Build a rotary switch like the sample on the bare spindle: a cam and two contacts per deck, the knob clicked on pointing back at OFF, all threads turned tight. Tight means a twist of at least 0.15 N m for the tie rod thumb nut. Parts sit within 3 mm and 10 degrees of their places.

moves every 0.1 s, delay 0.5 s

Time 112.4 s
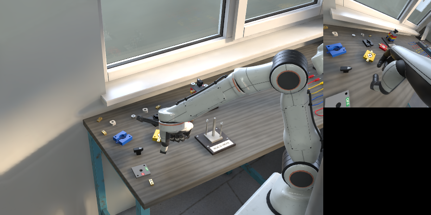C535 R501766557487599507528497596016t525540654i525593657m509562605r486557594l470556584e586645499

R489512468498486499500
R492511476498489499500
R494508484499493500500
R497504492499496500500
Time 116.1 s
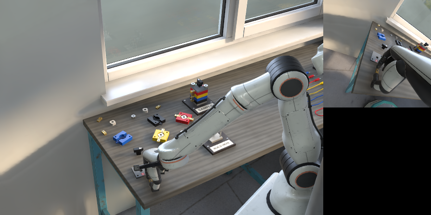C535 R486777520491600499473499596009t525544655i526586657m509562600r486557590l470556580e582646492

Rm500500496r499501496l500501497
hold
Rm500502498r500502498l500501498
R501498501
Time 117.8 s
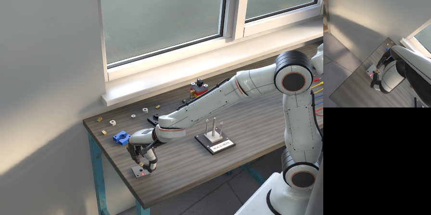C535 R477768534500600499429500570010t525544655i525586657m509564589r485561579l469560572e587644497

R493497512501488500500
R494498511501488500500
R494497511502488501500
R494498511502488501500
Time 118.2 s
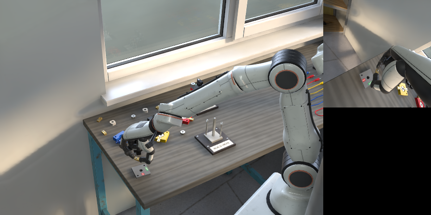C535 R472767541500600503414499550010t525544655i525586657m509564589r485561579l469560572e585645501

R493498512501488500500
R493498513501486500500
R492498513502485500500
R492497513502485501500
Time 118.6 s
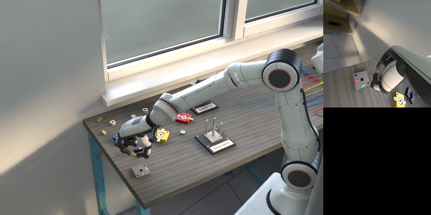C535 R469766546501600505406499533010t525544655i525586657m509564589r485561579l469560572e582647504

R490497517502482501500
R488497520502478501500
R487498522503476501500
R486498525503473502500
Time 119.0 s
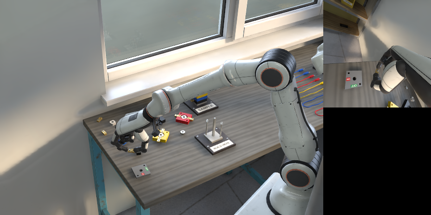C535 R466766552500600508401499514010t525544655i525586657m509564589r485561579l469560572e578649508

R485500527503472502500
R486505527502472502500
R487510525502474502500
R490512521502479502500
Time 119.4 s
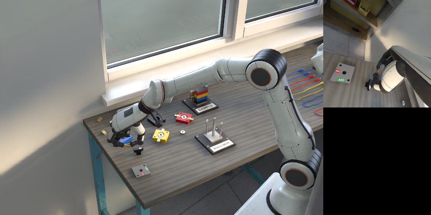C535 R461765559497599512401499486010t525544655i525586657m509564589r485561579l469560572e573653515

R493511515501485502500
R496509509500491502500
R499506504
R500503501
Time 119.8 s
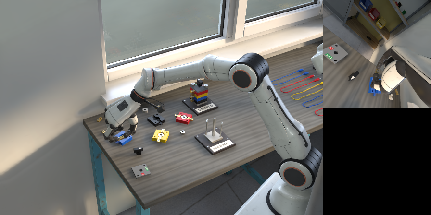C535 R453765570490598514415499447010t525544655i525586657m509564589r485561579l469560572e563663527

R500500500
R501500500501500500500
hold
hold
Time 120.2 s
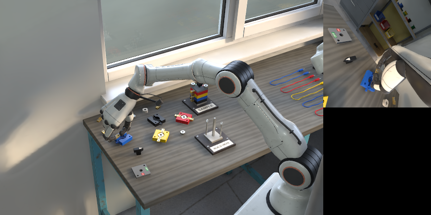C535 R449770577484598513431498428010t525544655i525586657m509564589r485561579l469560572e556674535

hold
hold
hold
hold
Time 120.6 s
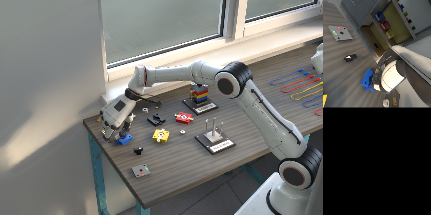C535 R449772578484598513431498427010t525544655i525586657m509564589r485561579l469560572e555675536

hold
R501499499
R501501499499501501500
R501502499
R502503500
R502502499
hold
R501499499499500499500
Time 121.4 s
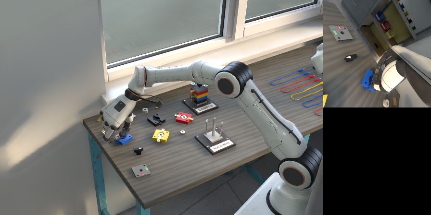C535 R449772577483598514431498428010t525544655i525586657m509564589r485561579l469560572e555675536

R501499499497500497500
R501499500495499494500
R500499501494499493500
R500499501493499492500
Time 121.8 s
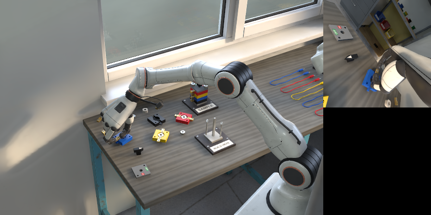C535 R449773577483598513431497428010t525544655i525586657m509564589r485561579l469560572e555675536

R500500501492499491500
R500501501493499491500
R500502501494499492500
R499502501495499494500
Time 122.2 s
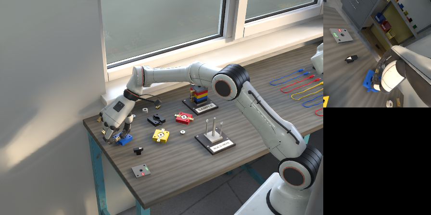C535 R450773577489599508431498428010t525544655i525586657m509564589r485561579l469560572e553678537

R500503501496500496500
R501502500498501498500
hold
hold
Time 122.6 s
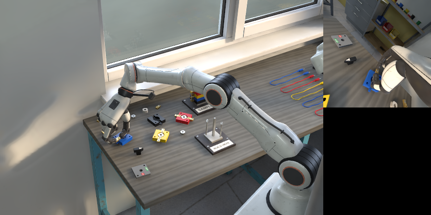C535 R450774577501600497432499427010t525544655i525586657m509564589r485561579l469560572e548690542

hold
Rt500505498i501495498
Rt499500500i500499500
Rt500499500i500501500
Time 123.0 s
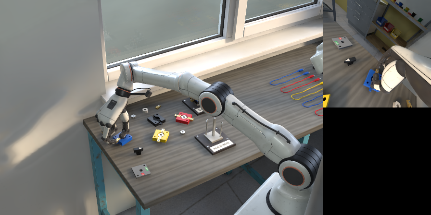C535 R450775577506599492432499427010t525544655i525586657m509564589r485561579l469560572e544700545

Rt500498500i500502500
Rt501497500i500503500
Rt500497500i499505500m500498507r500498506l501498505
Rt500499500m500497510r500498505l500498504
Rm500498511r500497509l501497508
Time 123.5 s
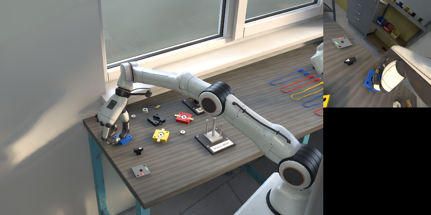C535 R450775577506600492432499427011t524543655i525586657m509564589r485561579l469560572e544700545

Rm500500508r500500506l500499505
Rm500500506r500500505l500500504
Rr500500503l501500502
Rr500500503l501500502
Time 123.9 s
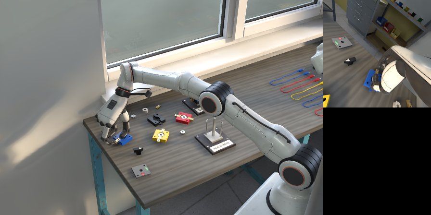C535 R450775577506600492432499427015t525541655i524591657m509563593r486559583l469558575e544700545

Rm500501501r500500502l501500502
Rr500499502l500500502
hold
R500496500500501500500t499496500i499504500l501499501
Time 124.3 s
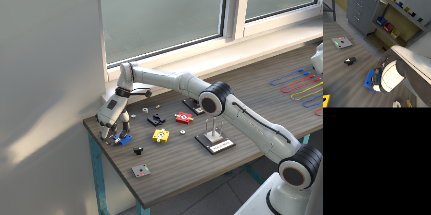C535 R450775577506600492432499427015t525541655i524592657m509561604r486558590l469557581e544700545

R500492501500504500500l501499501
R498487503500511500500
R496484506499520499500
R495483509498527499500
R494485511498530500500
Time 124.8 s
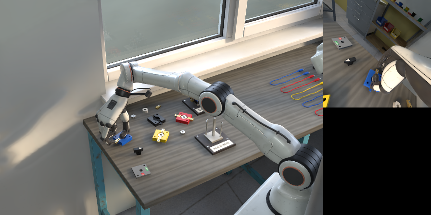C535 R450775577506600492432499427015t525541655i524592657m509562605r486557593l469556584e544700545

R494488511499531500500
R494492510499532500500
R494496510499533501500
R494498510500533501500
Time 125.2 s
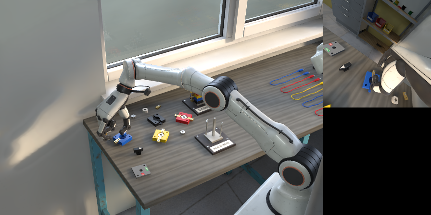C535 R448770579506599489417499444021t524537655i524596657m509562605r486557594l470555585e547694544

R494498510500532501500
R494498509500531501500
R494499509500530501500
R495500508500527501500
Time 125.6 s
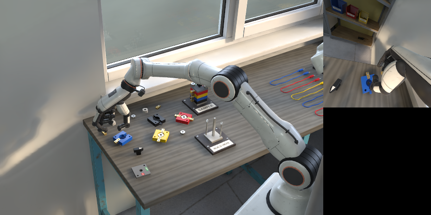C535 R445766583502599484401500487021t524537655i524596657m509562605r486557594l470555585e553681539

R496501506500524501500
R496503505501521501500
R496505505501520501500
R496506505500519501500
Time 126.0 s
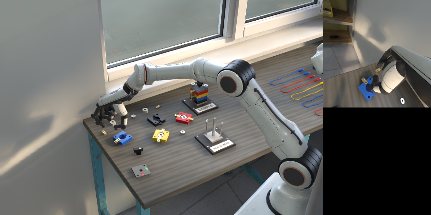C535 R442766587493598482406500534021t524537655i524596657m509562605r486557594l470555585e557672533

R496506505500519501500
R496507504501519501500
R497507504501518500500
R497506504501516500500
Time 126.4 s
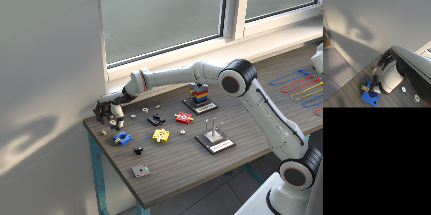C535 R439767590486598484424500565021t524537655i524596657m509562605r486557594l470555585e557669529

R498504504501512500500
R499501502501506500500
R500500500501503500500
hold
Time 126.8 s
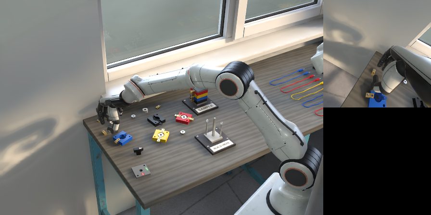C535 R437770593480597487445499584021t524537655i524596657m509562605r486557594l470555585e554669526

hold
hold
hold
hold
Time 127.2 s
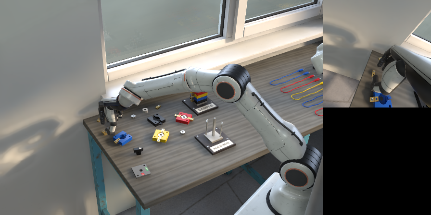C535 R436772594478597491458499591021t524537655i524596657m509562605r486557594l470555585e552671525

hold
R499501500
R498505499
R497509497
R497510497
R498507499
R499504500
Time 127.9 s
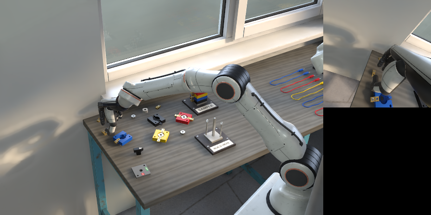C535 R436772594478597491459499591021t524537655i524596657m509562605r486557594l470555585e551671525

R500501500
hold
hold
hold
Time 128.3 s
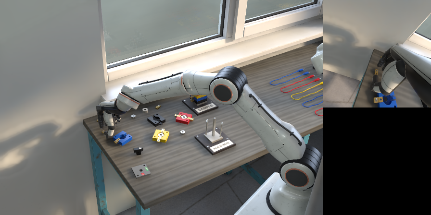C535 R434776593478597491459499591021t524537655i524596657m509562605r486557594l470555585e550673525

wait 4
Rt501508500i501494500
hold
Ri501494500
Rt500501500i501494500
Ri501494500
Rt499500500i500494500
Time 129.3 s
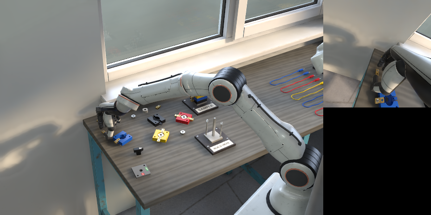C535 R433777593478597491459499591021t524537655i524596657m509562605r486557594l470555585e549674525

Rt500498499i500499499
Rt500503498i500497497m500500499r500500499l500500499
Rt501507497i501494496m500499495r500500496l501500496
Rt501509497i502492496
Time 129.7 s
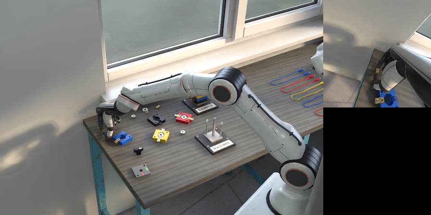C535 R433777593478597491459499591010t525544655i525589657m509562605r486557594l470555585e549674525

Rm500500495r500500496l501501496
Rt501510497i502490497m500500495r500500496l501501496
Ri501490496r500501496
Rm500500496r500501496l500501497
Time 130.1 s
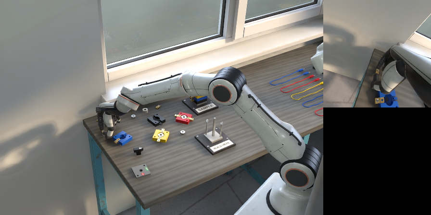C535 R433777593478597491459499591010t524543654i525586656m509562605r486557594l470555584e549674525

Rm500500496r500501496l500501497
hold
Rm500501496r500501496l500501497
R501498500
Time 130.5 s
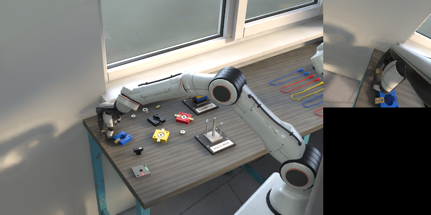C535 R434777593478597491459499591009t525543655i526586657m509562598r486557588l470556579e549674525

R500496501
R496494505499500501500m500501498r499502499l500501499
R491495509499500502500
R490500510499500502500
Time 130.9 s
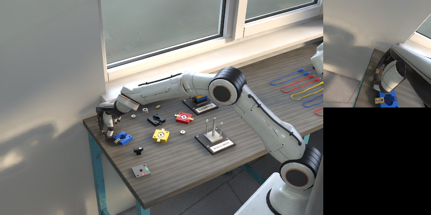C535 R433777593478597491459499591009t525543655i525585657m509562593r486558583l470557575e549674525

R493503507r500502499
R497503504
hold
hold
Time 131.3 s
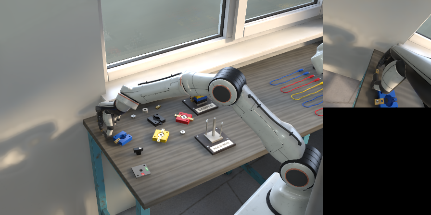C535 R432776594477597491459499591010t525543655i525585657m509563590r486559581l469559573e549675526

hold
Rt500505498i501495498
Rt499500500i500499500
Rt500499500i500501500
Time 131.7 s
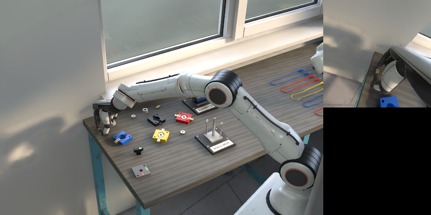C535 R429777597476597490458500591010t525543655i525585657m509564589r486561580l469559572e546679528

Rt500498500i500502500
Rt500497500i499503500
Rt500494500i499508500m500499506r500497504l501498504
Rt500494500i499509499m500499508r500496505l500498504
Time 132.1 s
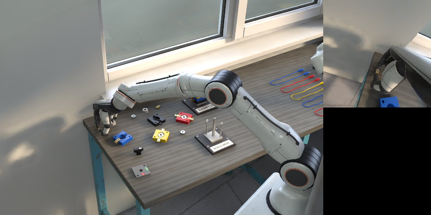C535 R429777597476596490459499591010t525543655i525585657m509564589r486561580l469559572e546679528

Rt499497499m500499508r500497509l501497508
Rm499500509r500499507
Rm499500508r500500506l501500504
Rr500500503l501500502
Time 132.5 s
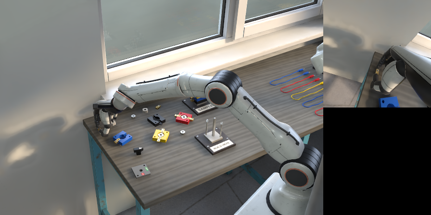C535 R429777597476596490459499591014t524541655i525588657m509564589r486561580l469559572e546679528

Rr500500503l500500503
Rt500500501m500500501
Rm500500501r500500502l500500502
hold
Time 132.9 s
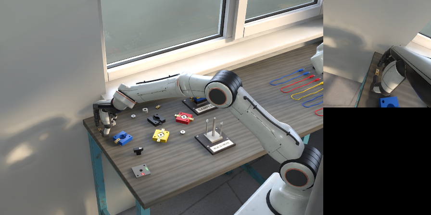C535 R429777597476596490459499591022t524536654i524596656m509562601r486557590l470556581e546679528

hold
R501499499501497500500
R502499499501495499500
R502499500501496499500
R501499500500497499500
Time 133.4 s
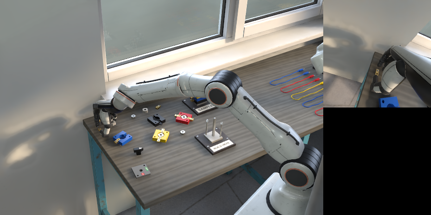C535 R429777597476596490459499591022t523536655i524597656m508562605r486557594l469556584e546679528

hold
hold
hold
hold
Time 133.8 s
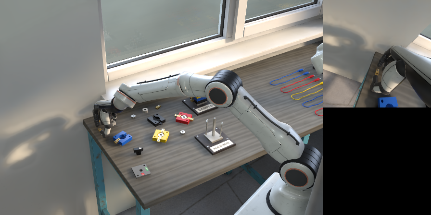C535 R429777597477597490454499589022t523536655i524597656m508562605r486557594l469556585e547679528

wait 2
Rt501505500i501495500
hold
Ri500495500
Rt500502500i500495500
Ri500495500
Rt500502500i501495500
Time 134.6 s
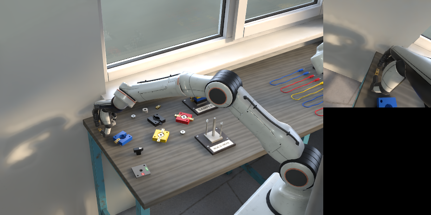C535 R429777597478597489453499588022t523536655i524597656m508562605r486557594l469556585e547679528

Rt500503500i501495500
Rt500504500i500495500
Rt500504500i500495500
Rt500501498i500497498
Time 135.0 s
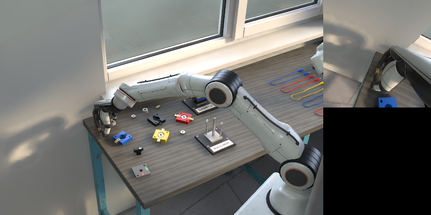C535 R429777597478597489453499588014t524541655i525591657m509562605r486557594l469556585e547679528

Rt501505497i501494497m500500497r500500496l501500497
Rt501508496i502491495m500500495l501501496
Rt501509496r500500496
Rt501511496i502490495m500500495r500500496l501501496
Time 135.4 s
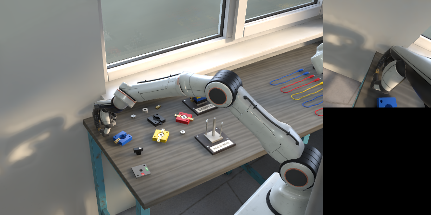C535 R429777597478597489453499588009t524544655i525586657m509562605r486557594l469556585e547679528

Rm500500496r500500496
Rm500500496r500501496l500501497
Rm500500496r500501496l500501497
Rm500500496r500501496l500501497
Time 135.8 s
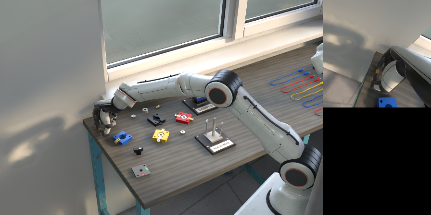C535 R429777597478597489453499588010t525543655i525585657m509562602r486557591l470556582e547679528

Rm500500496r499501496l500501497
R502496500501501500500m500501496r499501497l500501497
R503493499501502500500
R507487497501507499500m500502498r500502498
